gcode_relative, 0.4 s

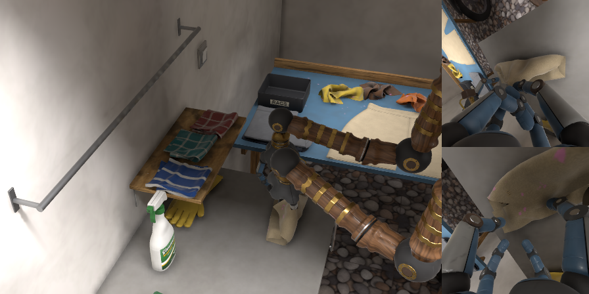R 577 -275 955, 0 -11 -99, 94 33 -3, 58, tips 0 -42 179, 97 0 179, 0 35 179, -35 0 179. L 500 -111 1045, 0 -51 -86, -42 78 -46, 0, tips 0 6 175, -25 0 113, 0 -13 179, 16 0 150. Base. Camera 279 1205 2206, 27 -76 -59, -95 -32 -1

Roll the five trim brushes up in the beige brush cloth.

T1 G91 G1 X5.1 Y-7.9 Z-1.0 A0.0 B0.0 C0.0 S57.2
